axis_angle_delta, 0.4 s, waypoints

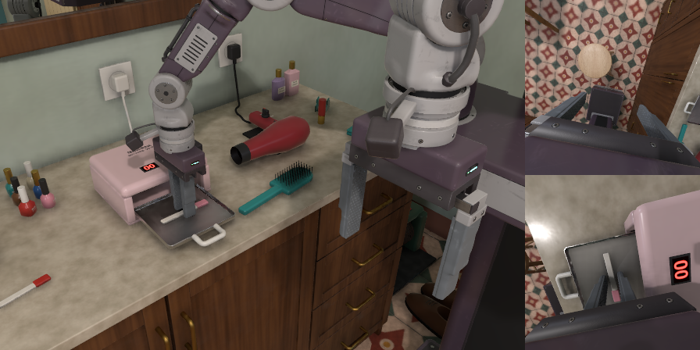R 369 -509 826, 0 0 -100, -1 -100 0, 24. L 407 -7 1067, 0 0 -100, 0 -100 0, 110. Camera 764 195 1414, -55 -64 -54, -76 65 0

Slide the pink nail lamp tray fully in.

right position: 0.0 1.1 2.0; rotation: 0.00 0.08 1.00 0.7
left position: 0.0 0.0 0.0; rotation: -0.73 -0.69 0.01 0.1
